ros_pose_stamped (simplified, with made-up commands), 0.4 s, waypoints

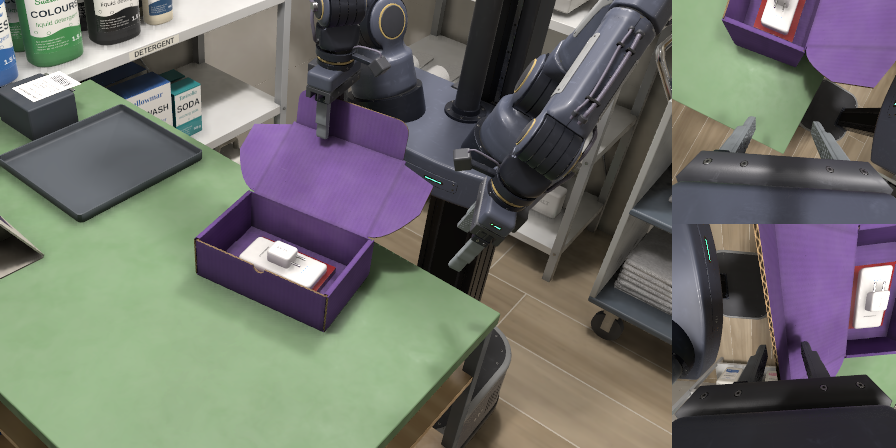R 339 -82 180, 0 1 -100, 99 16 0, 48. L 419 250 148, 7 -36 -93, -91 -40 9, 79. Base. Camera 1268 599 881, -64 -44 -63, -62 78 8
right_pose: {position: {x: 0.3385, y: -0.0816, z: 0.1796}, orientation: {x: -0.647, y: -0.763, z: -0.002, w: 0.005}}
right_gripper: {position: 0.0475}
left_pose: {position: {x: 0.4194, y: 0.2497, z: 0.1476}, orientation: {x: 0.826, y: -0.532, z: 0.128, w: 0.138}}
left_gripper: {position: 0.0789}
base: {forward: 0.0000, left: 0.0000, turn_left: 0.000}

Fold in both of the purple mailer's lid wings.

right_pose: {position: {x: 0.3392, y: -0.0800, z: 0.2223}, orientation: {x: -0.717, y: -0.696, z: -0.002, w: 0.043}}
right_gripper: {position: 0.0838}
left_pose: {position: {x: 0.4198, y: 0.2500, z: 0.1468}, orientation: {x: 0.825, y: -0.532, z: 0.129, w: 0.138}}
left_gripper: {position: 0.0840}
base: {forward: -0.0001, left: 0.0001, turn_left: 0.000}
